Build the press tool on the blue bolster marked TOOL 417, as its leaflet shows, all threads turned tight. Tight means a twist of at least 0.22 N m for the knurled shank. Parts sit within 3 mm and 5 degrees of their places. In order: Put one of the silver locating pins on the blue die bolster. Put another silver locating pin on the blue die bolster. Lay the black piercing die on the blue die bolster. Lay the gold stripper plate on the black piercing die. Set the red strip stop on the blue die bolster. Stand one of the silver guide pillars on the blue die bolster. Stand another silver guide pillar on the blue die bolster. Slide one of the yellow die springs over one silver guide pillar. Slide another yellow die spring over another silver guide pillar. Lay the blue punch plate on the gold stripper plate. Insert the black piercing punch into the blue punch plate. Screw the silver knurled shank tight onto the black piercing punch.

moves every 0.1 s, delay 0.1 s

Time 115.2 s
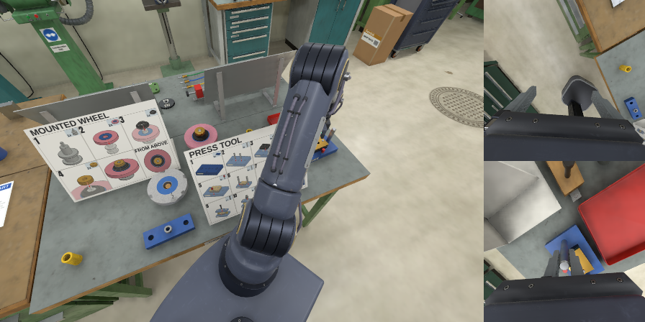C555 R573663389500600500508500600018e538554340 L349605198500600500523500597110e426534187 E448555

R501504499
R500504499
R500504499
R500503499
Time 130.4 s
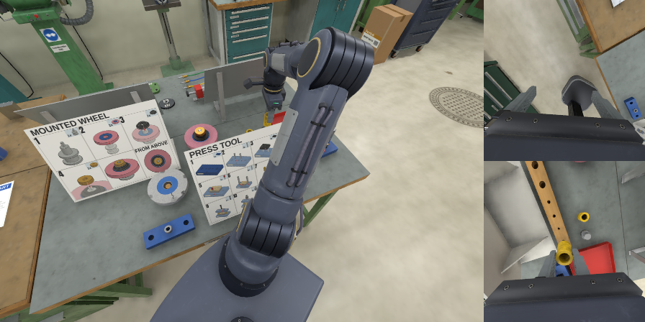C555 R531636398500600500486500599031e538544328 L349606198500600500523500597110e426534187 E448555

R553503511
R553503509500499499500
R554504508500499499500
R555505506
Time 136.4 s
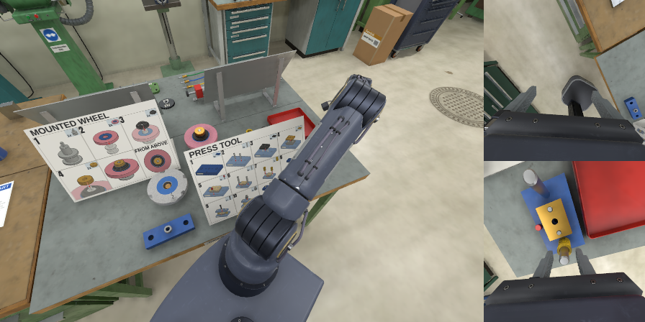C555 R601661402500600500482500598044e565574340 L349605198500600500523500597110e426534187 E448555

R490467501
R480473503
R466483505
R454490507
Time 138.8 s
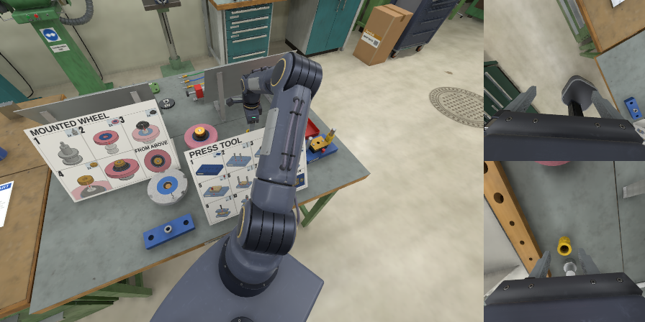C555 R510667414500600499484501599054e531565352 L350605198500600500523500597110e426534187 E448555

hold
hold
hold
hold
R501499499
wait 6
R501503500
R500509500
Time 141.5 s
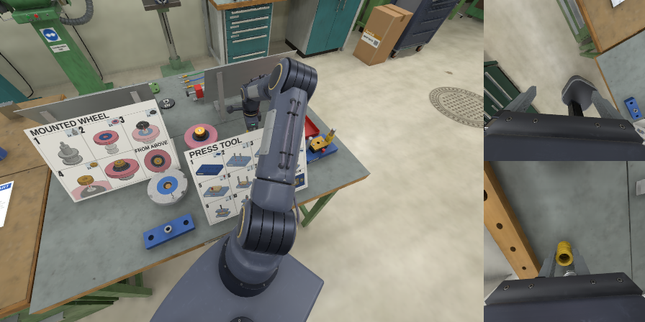C555 R511676414500600500484500599031e531569355 L350605198500600500523500597110e426534187 E448555

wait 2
R500493499
R501487499
R502479499
R506473499
R515466500
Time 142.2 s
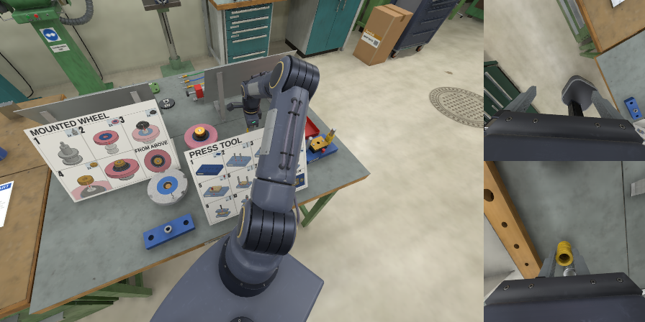C555 R511671414500600500484500599031e531567353 L350605198500600500523500597110e426534187 E448555

R526462499500499500500
R535465497500498500500
R541470496500498500500
R545476494500498500500
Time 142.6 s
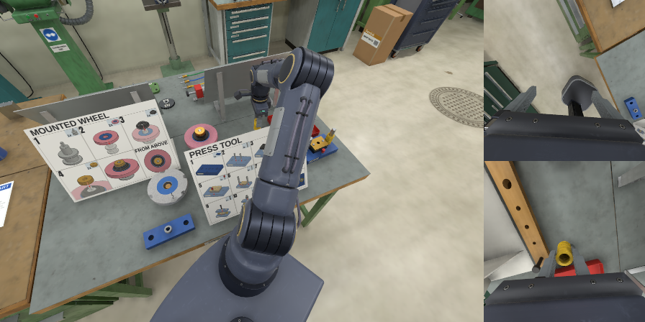C555 R521657413500600500482500598031e535559346 L350605198500600500523500597110e426534187 E448555

R547480492500497500500
R548484489500497500500
R548486485500497500500
R547489482500497500500
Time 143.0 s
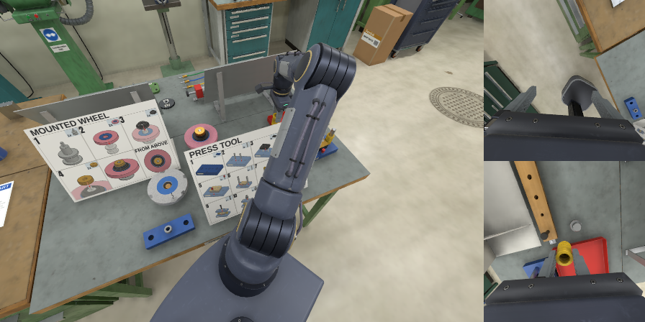C555 R543647409500600500478500597031e543554338 L349605198500600500523500597110e426534187 E448555

R546491478500497500500
R544495473500497500500
R540496471500497500500
R532498472500497500500
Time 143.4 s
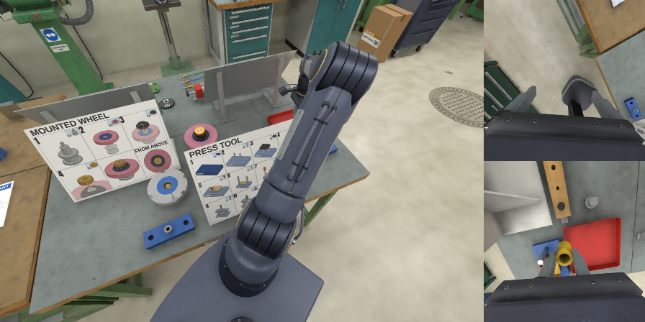C555 R562645400500600500473500596031e547550331 L349605198500600500523500597110e426534187 E448555

R524500475500497500500
R516502481
R511502486499499499500
R507501492
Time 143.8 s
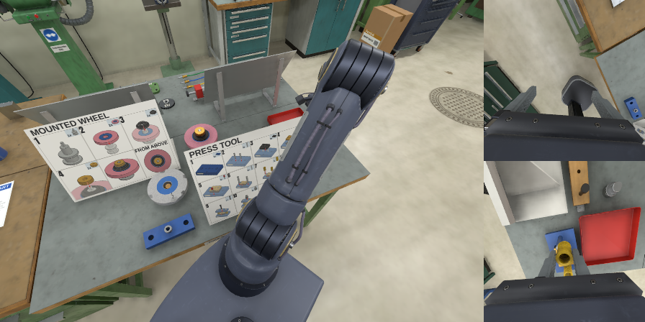C555 R571645391500600501470499595031e548548327 L349605198500600500523500597110e426534187 E448555

R504500496500500500500
R502500498
hold
hold
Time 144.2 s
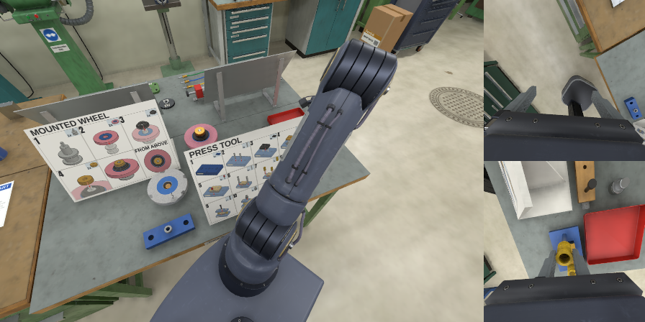C555 R573646389500600500470500595031e548547326 L349605198500600500523500597110e426534187 E448555

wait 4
R500500499
R499502499
R499505500
R500507500
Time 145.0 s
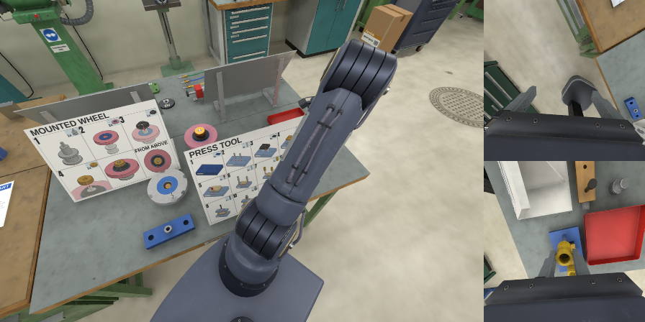C555 R573647389500600500470500595031e548547326 L349605198500600500523500597110e426534187 E448555

R501509499
R500511499e506505501
R500513499
R501515498
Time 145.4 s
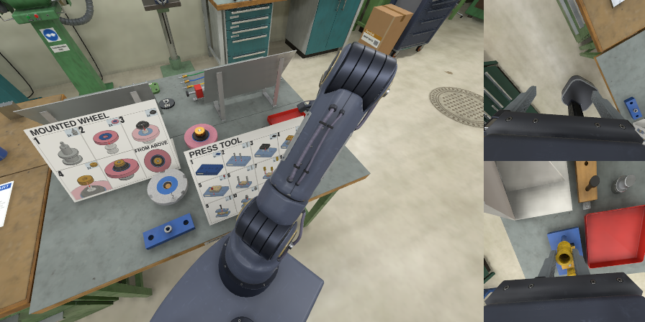C555 R573652389500600500470500595031e550550328 L349605198500600500523500597110e426534187 E448555

R500518499
R500519499
R500519499
R500519499
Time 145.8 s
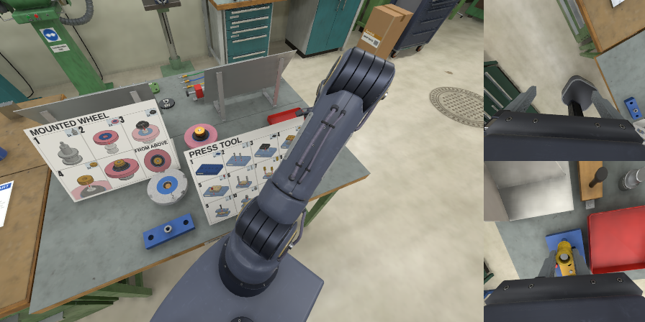C555 R573659389500600500470500595031e552552330 L349605198500600500523500597110e426534187 E448555

R500518499
R500517499
R500514499
R501511499
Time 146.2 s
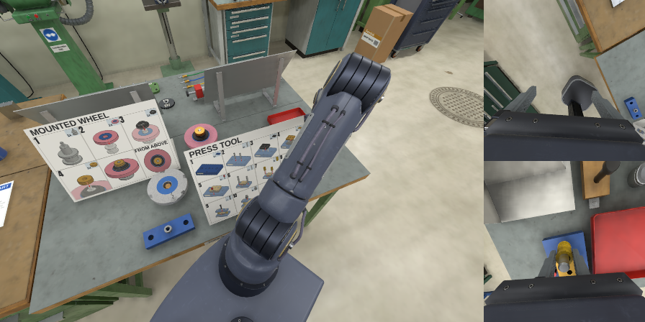C555 R573667389500600500470500595031e554556333 L349605198500600500523500597110e426534187 E448555

R501506499
hold
hold
R500500499500500500513
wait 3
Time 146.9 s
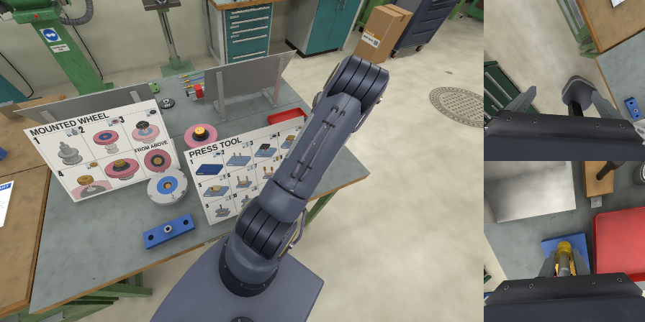C555 R573670389500600500470500595031e555558334 L349605198500600500523500597110e426534187 E448555

hold
hold
hold
hold
R500494499
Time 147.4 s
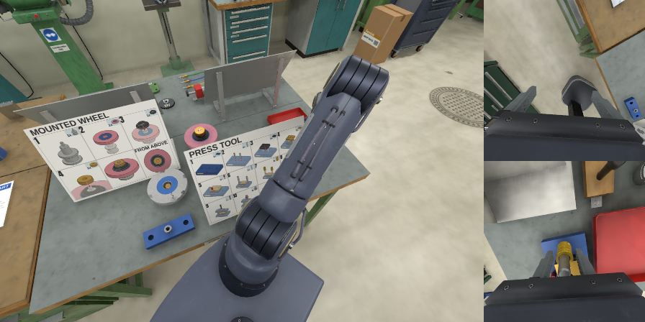C555 R573670389500600500470500595044e555558334 L349605198500600500523500597110e426534187 E448555

R500488499
R500481499
R501475499
R501468499
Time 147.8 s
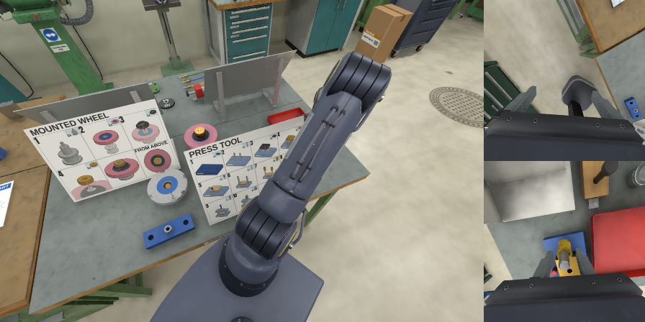C555 R573663389500600500470500595044e553554332 L349605198500600500523500597110e426534187 E448555

R500462501500500500538
R496458508
R491457517
R482458522
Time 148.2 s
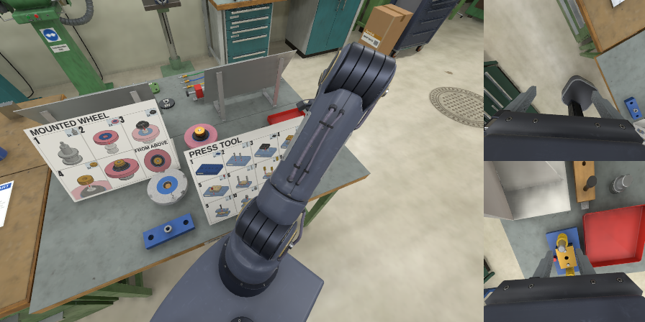C555 R572648392500600500470500595045e550549328 L349605198500600500523500597110e426534187 E448555

R474460523500499500500
R467463519
R462466514500499500500
R458469507
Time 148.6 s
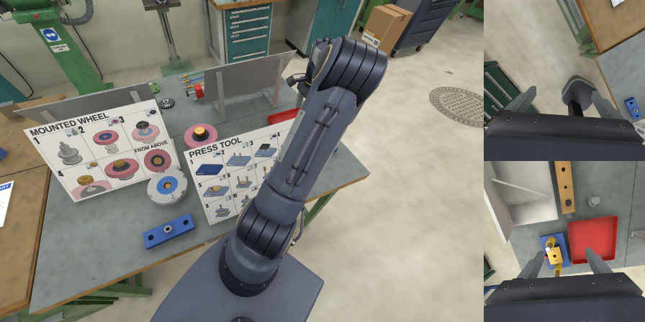C555 R560631401501600500469500595082e545547328 L349605198500600500523500597110e426534187 E448555

R455472500500499501500
R453476494500498501500
R451478489
R451481485500499500500
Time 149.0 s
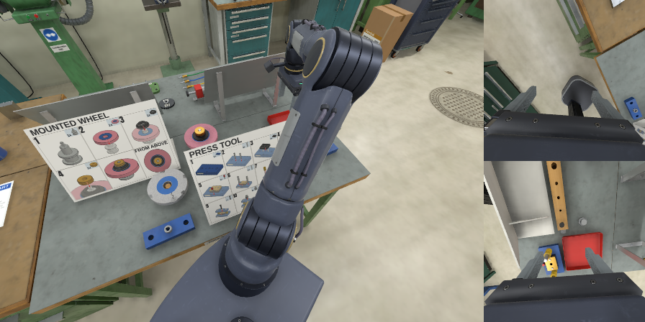C555 R540620401500600500467500594082e539543325 L349605198500600500523500597110e426534187 E448555

R452484482500499500500
R453486478
R453487475500499501500
R455489474
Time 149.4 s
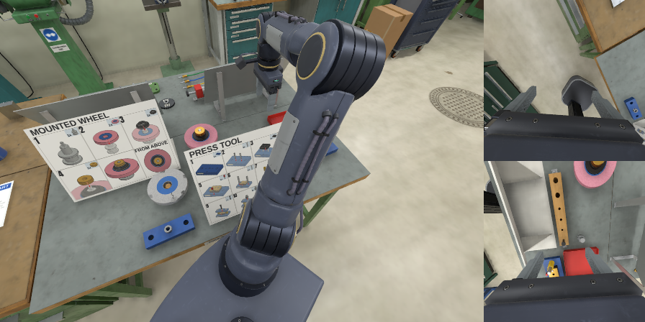C555 R518613393500600501466500594082e535538318 L349605198500600500523500597110e426534187 E448555

R456491472499499500500
R457493470499499500500
R457493468
R459495466500499501500
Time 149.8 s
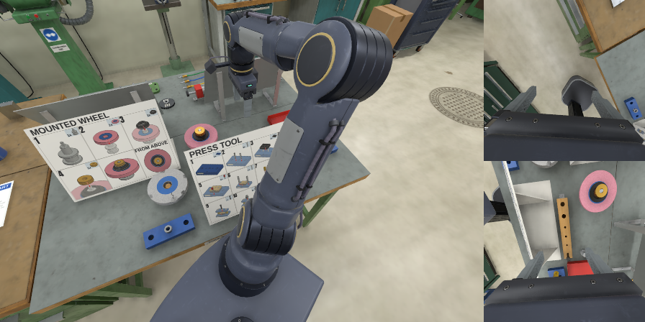C555 R499609380501600500464500593082e533535312 L349605198500600500523500597110e426534187 E448555

R460497465500498501500
R460498464
R460499462500499500500
R463501461
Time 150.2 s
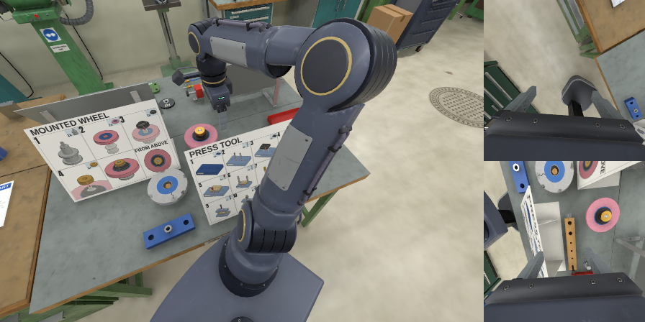C555 R481608366500600501463500593082e532533309 L349605198500600500523500597110e426534187 E448555

R464503460499499500500
R466505459499499501500
R467507459500499501500
R469510458500499500500e494505518
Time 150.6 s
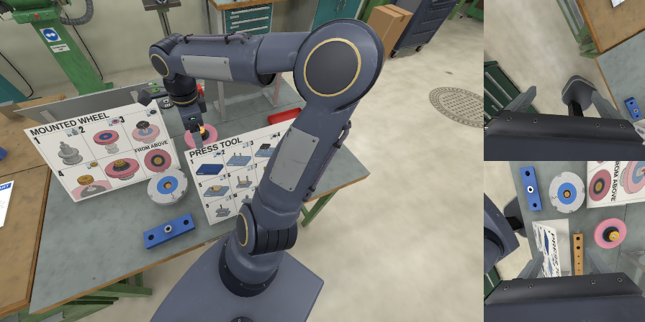C555 R465610348500600501462500592082e532534310 L349605198500600500523500597110e426534187 E448555

R471513457e491506523
R474517458499499501500e487507524
R474521457
R478526460500499501500
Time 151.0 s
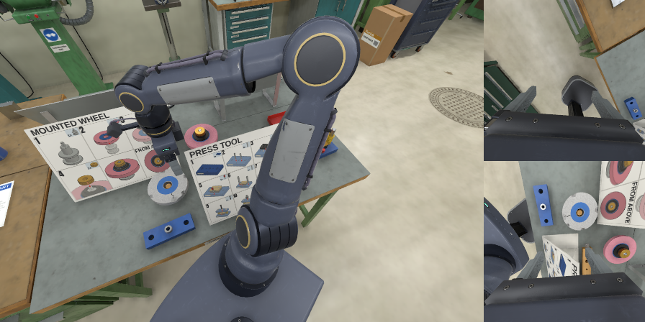C555 R452617330500600500460500592082e528536319 L350606198500600500523500597110e426534187 E448555

R481532461
R485537465499499500500
R488541469
R490546474
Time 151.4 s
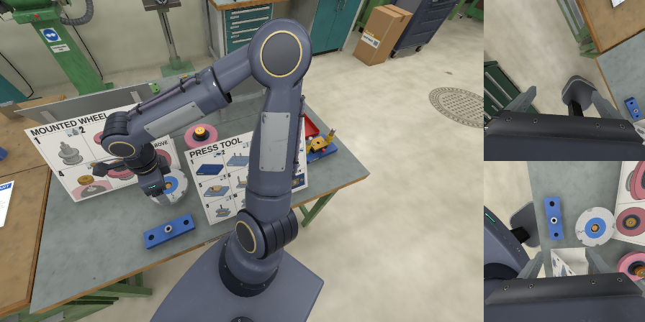C555 R444632314501600500459500591082e515541330 L350606198500600500523500597110e426534187 E448555

R492548479500499501500
R492549483
R493549486e457524513
R493546489e460525511
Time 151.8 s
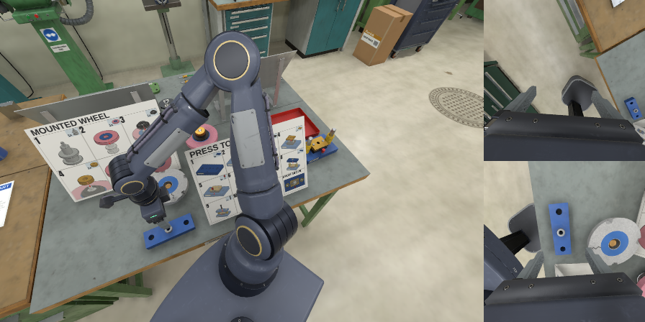C555 R439653306500600500458500591082e498549337 L350606198500600500523500597110e426534187 E448555

R494539492
R496528495
R497519497
R498512498
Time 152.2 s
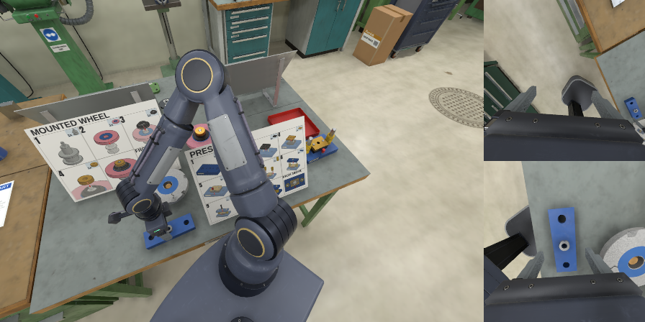C555 R437668302500600500458500591082e483558341 L350606198500600500523500597110e427534187 E448555

R499507499
R500503500
hold
hold
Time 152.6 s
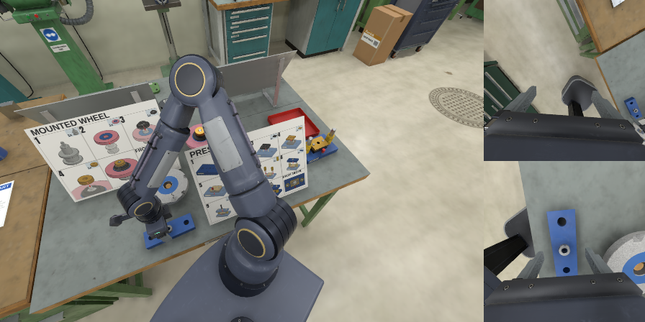C555 R436671302500600500458500591082e479560341 L350606198500600500523500597110e427534187 E448555

hold
hold
hold
R502500500
R502500501
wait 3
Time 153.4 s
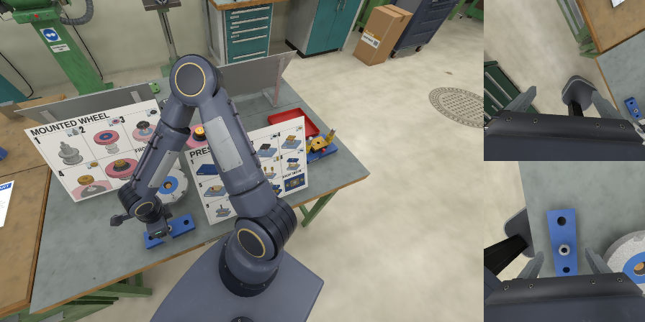C555 R436671302500600500458500591082e480560341 L350606198500600500523500597110e427534187 E448555

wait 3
R501503500
R502507500
R502513500 L501499500
R501517500
R501519500
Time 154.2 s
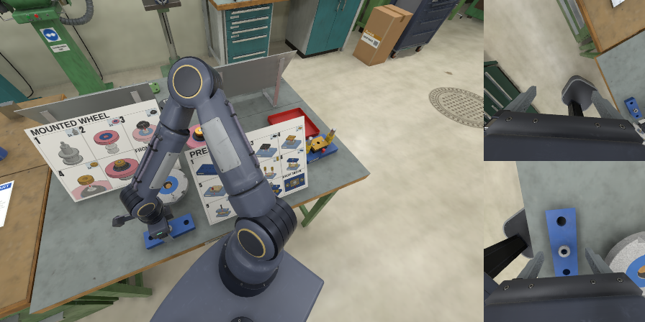C555 R437676302500600500458500591082e476563341 L350605198500600500523500597110e426534187 E448555

R501517500
R502513500
R501508500e496508503
hold
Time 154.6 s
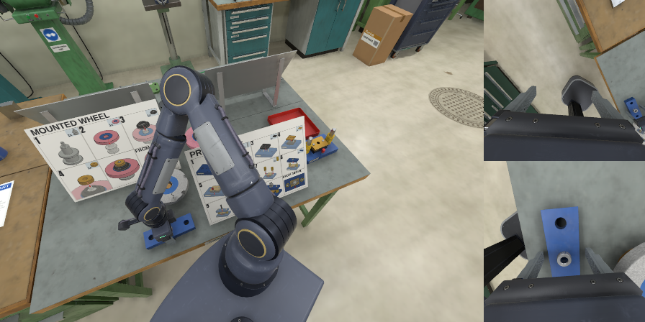C555 R437682302500600500458500591082e473566341 L350605198500600500523500597110e427534187 E448555

hold
hold
R502500500500499500460
R501500500500499500460
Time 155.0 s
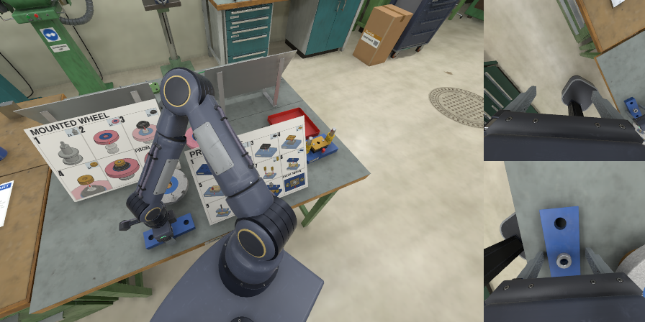C555 R436683302500600500458500591082e473567342 L350605198500600500523500597110e427534187 E448555

R501500500500500500460
hold
hold
R501499500500500500460
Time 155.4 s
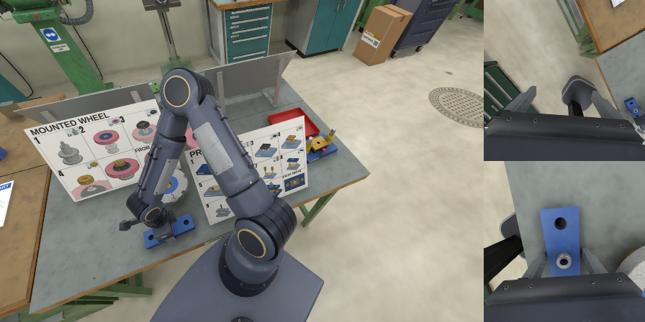C555 R437683302500600500458500591058e472567342 L350605198500600500523500597110e427534187 E448555

R501499500500500500460
R501499500500500500490
R501499500500500500490
R501499500500500500490
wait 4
R501497500
R501494500
R501490500
R501485500
R501484500
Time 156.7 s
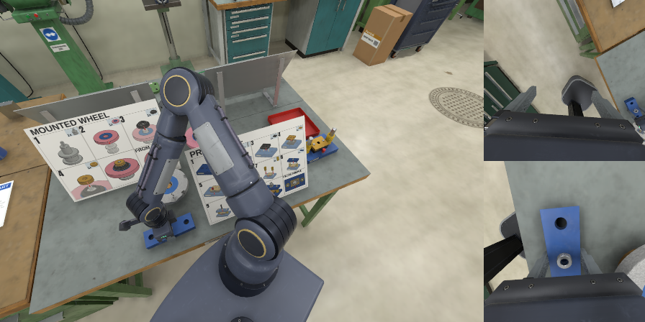C555 R437682302501600500458500591058e474565342 L350605198500600500523500597110e427534187 E448555

R501481499
R501485499
R500491500
hold
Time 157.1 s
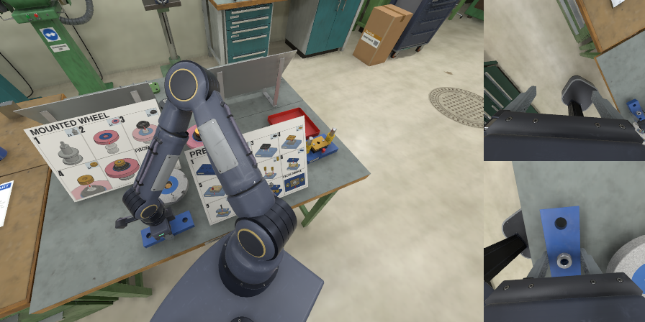C555 R437677302500600500458500591058e476563341 L350605198500600500523500597110e427534187 E448555

hold
hold
R502487500
R503478502
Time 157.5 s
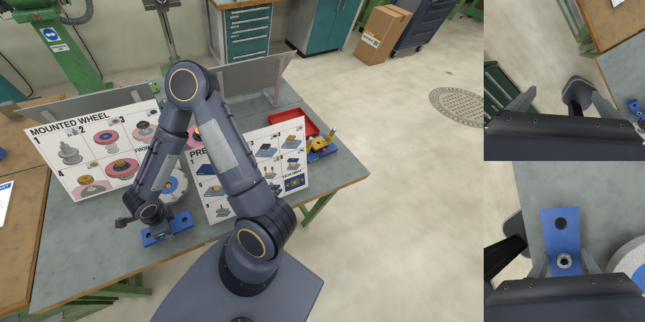C555 R437677302500600500458500591058e477562341 L350605198500600500523500597110e427534187 E448555

R505464504
R508452505
R509443506e542475495
R510441507e545476492
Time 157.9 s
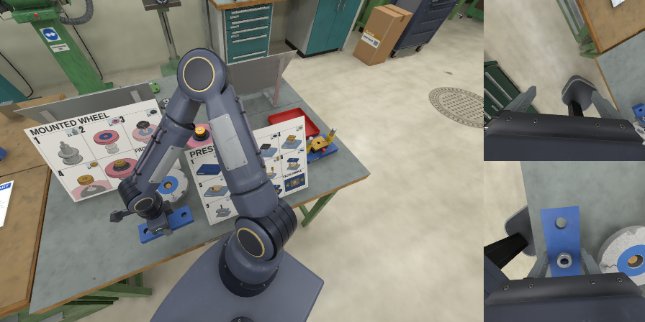C555 R439665304500600500458500591058e486555340 L350605198500600500523500597110e427534187 E448555

R510442509e545476486
R511442511e545477482
R513442514e545478478
R516445517e544481474
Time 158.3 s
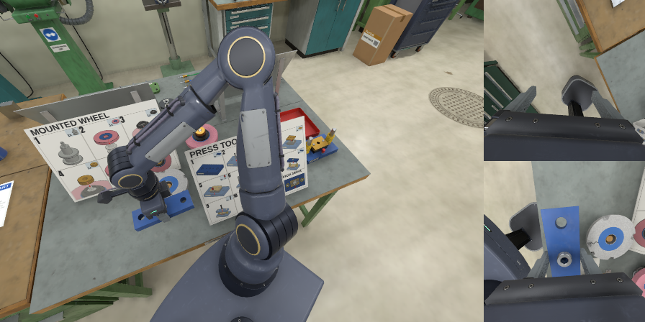C555 R443641308500600500457500591058e506545335 L350605198500600500523500597110e427534187 E448555

R518448522e543482468
R521452526e539483463
R525456531e535485459
R528460535e529486455
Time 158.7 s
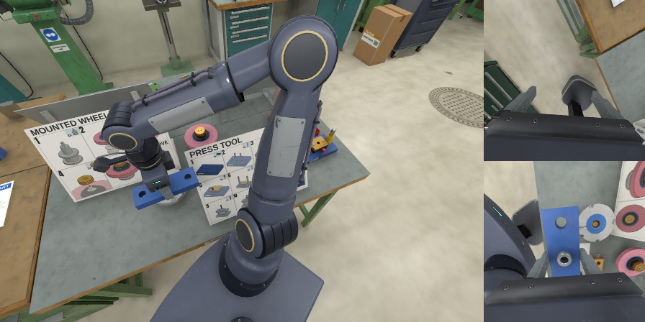C555 R450621316500600500457500590058e524537322 L350605198500600500523500597110e426534187 E448555

R530468537
R532473541
R535479543
R537485542
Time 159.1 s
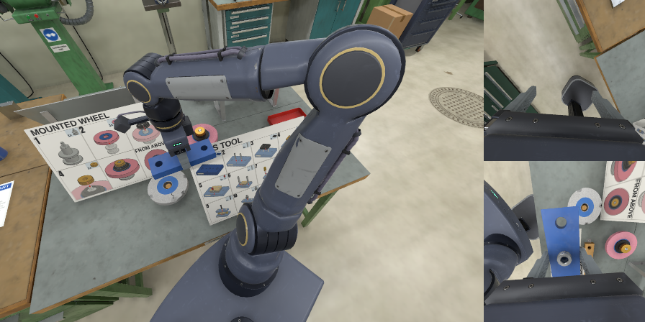C555 R464608335500600499457500590058e534532300 L350606198500600500523500597110e426534187 E448555

R537490542
R539493543
R539497542
R540500541
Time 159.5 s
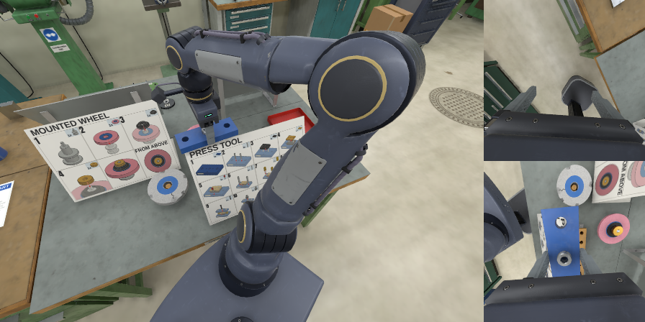C555 R480606353500600500457500590058e533531297 L349605198500600500523500597110e426534187 E448555

R540503539
R540505538
R540507536
R540508535
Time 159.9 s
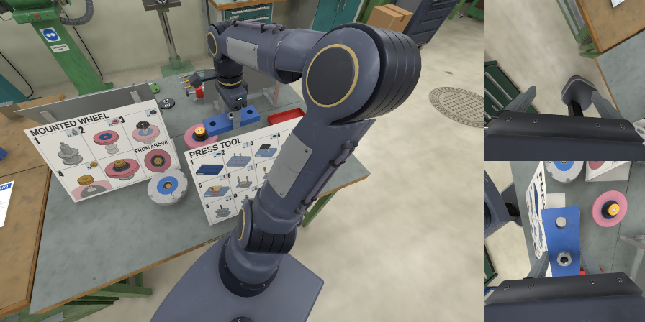C555 R495609368500600500457500590058e532532301 L349605198500600500523500597110e426534187 E448555

R542509534
R543510533
R544512532
R545513530
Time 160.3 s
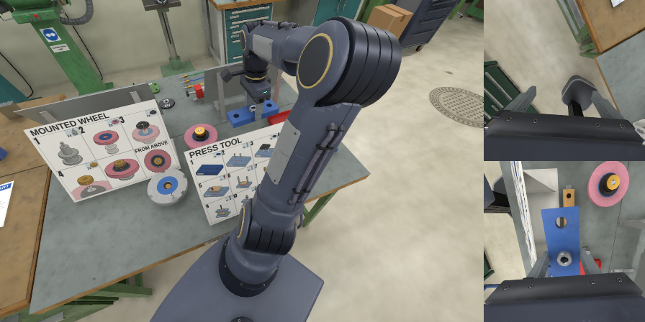C555 R515616384500600500457500590058e533535313 L349605198500600500523500597110e426534187 E448555

R545513527501500500500
R546513524
R546514521
R547514519e513517522
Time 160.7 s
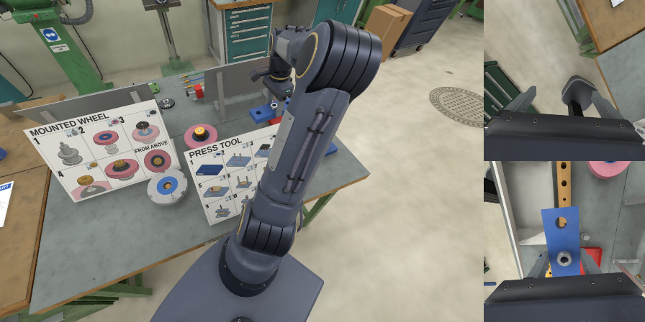C555 R532624395500600500457500590058e535539320 L349605198500600500523500597110e426534187 E448555

R549514514
R550514509
R551514504
R550514499
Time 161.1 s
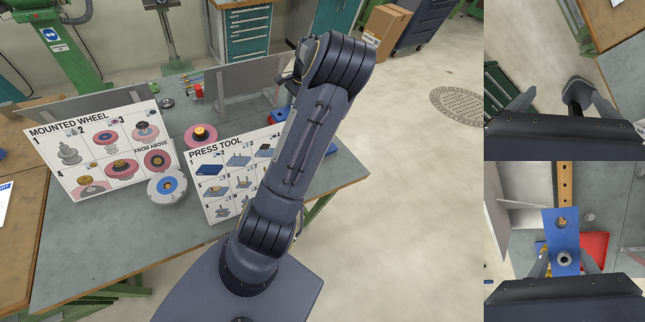C555 R556633402500600500457500590058e542548330 L349605198500600500523500597110e426534187 E448555

R552514492
R549515486
R543516483
R533516485
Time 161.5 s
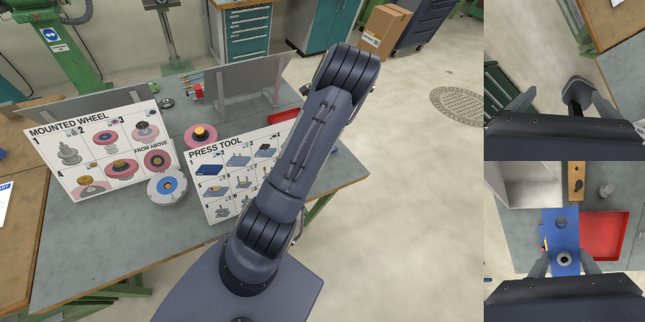C555 R577643398500600500457500590058e549553332 L349605198500600500523500597110e425534187 E448555

R523515490
R513512495
R506505499
R503500499
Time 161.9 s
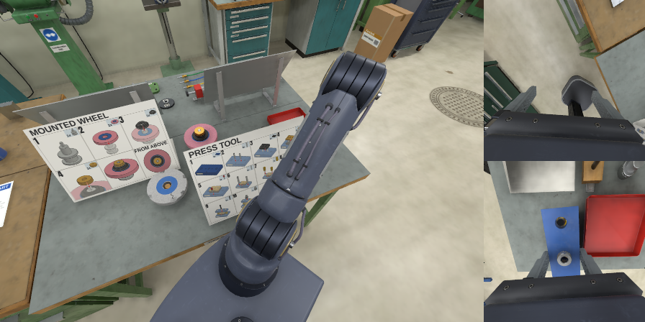C555 R586651395500600500457500590058e552556334 L349605198500600500523500597110e425534187 E448555

R501496499
R500495499
hold
hold
